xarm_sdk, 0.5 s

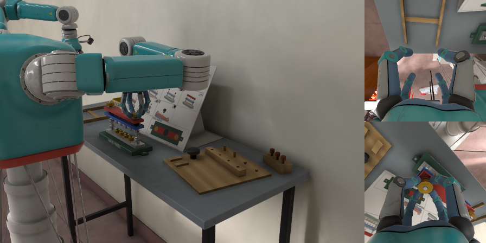R 351 -80 136, 0 0 -100, 10 99 0, 29, tips 0 -21 123, 21 0 123, 0 21 123, -21 0 123. L 334 367 219, 0 -1 -100, 70 -71 0, 67, tips 0 40 123, 40 0 123, 0 -40 123, -41 0 123. Base. Camera -266 -1102 506, 59 74 -32, 78 -62 -1
right.set_servo_cartesian([351.4, -80.1, 135.5, 179.9, -0.1, 174.2])
right.set_gripper_position(194)
right.move_thumb(0.0, -21.3, 123.3)
right.move_index(21.2, 0.0, 123.5)
right.move_middle(0.0, 20.9, 123.1)
right.move_ring(-20.7, 0.0, 123.2)
left.set_servo_cartesian([334.0, 367.0, 218.8, 179.8, 0.2, 44.5])
left.set_gripper_position(453)
left.move_thumb(0.0, 40.3, 122.7)
left.move_index(40.5, 0.0, 122.7)
left.move_middle(0.0, -40.3, 122.7)
left.move_ring(-40.6, 0.0, 122.7)
base.move(0.0, 0.0, 0.0)

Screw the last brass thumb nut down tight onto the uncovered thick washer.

right.set_servo_cartesian([351.6, -80.3, 134.8, 180.3, 0.1, 147.0])
right.set_gripper_position(60)
right.move_thumb(0.0, -8.7, 117.7)
right.move_index(2.8, 0.0, 114.8)
right.move_middle(0.0, 2.9, 114.6)
right.move_ring(-2.1, 0.0, 114.5)
left.set_servo_cartesian([334.1, 367.1, 218.8, 179.8, 0.2, 44.5])
left.set_gripper_position(451)
left.move_thumb(0.0, 40.3, 122.8)
left.move_index(41.2, 0.0, 122.7)
left.move_middle(0.0, -40.1, 122.7)
left.move_ring(-40.8, 0.0, 122.8)
base.move(0.1, 0.0, 0.0)
